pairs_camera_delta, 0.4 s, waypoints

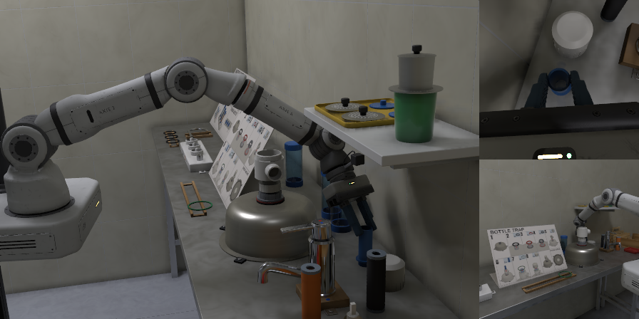R 293 161 1393, 36 89 -28, -84 18 -50, 32. Base. Camera 1450, -5 -96 -28

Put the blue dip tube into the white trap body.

position x=-1 y=-19 z=-6 rotation rx=+0.6 ry=+0.1 rz=+0.2 grip=-12 | base forward=-1 left=+0 turn_left=+0.0
